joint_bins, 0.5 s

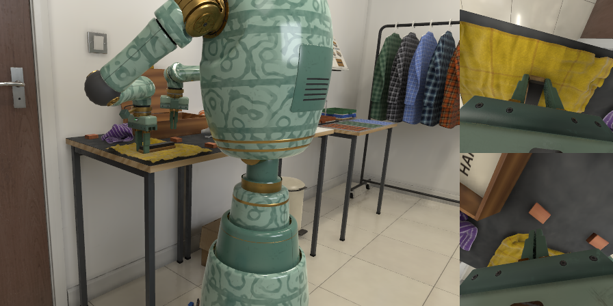R joints 71 17 -83 80 95 -101 -47, 507 -67 871, 6 0 -100, -63 -77 -4, 2. L joints 49 30 -67 98 86 -110 4, 427 138 815, 0 -1 -100, 100 0 0, 31. Torso joints 359. Base. Camera -625 868 1094, 64 -73 -22, -75 -67 4

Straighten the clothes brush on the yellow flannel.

128 128 128 128 128 128 128 14 128 128 128 128 128 128 128 102 128 128 128 128
